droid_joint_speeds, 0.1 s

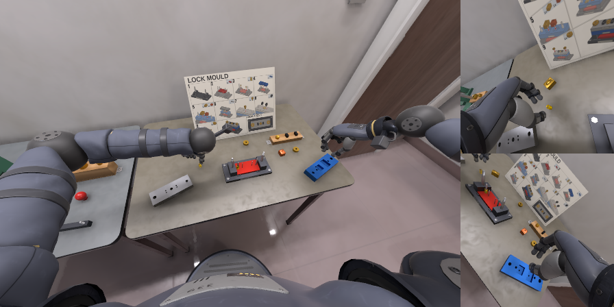R joints 50 92 -55 113 97 -48 -12, 459 -392 142, 0 0 -100, 86 51 0, 17, tips 15 31 125, 24 63 126, 6 63 125, -10 40 66, -21 40 59. L joints 80 26 -95 109 46 -102 117, 516 96 71, 0 0 -100, -82 -57 0, 24, tips 15 -27 125, 24 -66 126, 6 -66 125, -10 -40 66, -22 -39 59. Torso joints 599. Camera 126 -6 565, 63 -5 -77, -7 -100 0

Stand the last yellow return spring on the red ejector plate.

[0.01, 0.01, 0.01, 0.00, 0.01, -0.02, 0.00, 0.82, 0.000, 0.000, 0.000, 0.000, 0.000, 0.000, 0.000, 0.000, 0.000, 0.000, 0.000, 0.000, 0.000, 0.000, 0.000, 0.02, -0.01, -0.20, -0.08, -0.03, 0.18, 0.08, 0.75, 0.000, 0.000, 0.000, 0.000, 0.000, 0.000, 0.000, 0.000, 0.000, 0.000, 0.000, 0.000, 0.000, 0.000, 0.000, -0.007]
